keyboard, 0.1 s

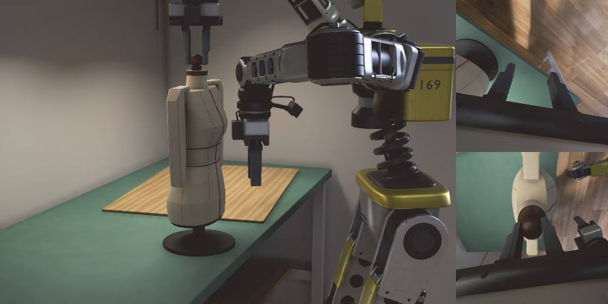R -70 96 1471, -1 100 0, 98 1 -18, 28. L 52 318 1290, 0 100 0, 5 0 -100, 52. Base. Camera 524, 0 20 98, 100 0 0

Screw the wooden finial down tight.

R> z16
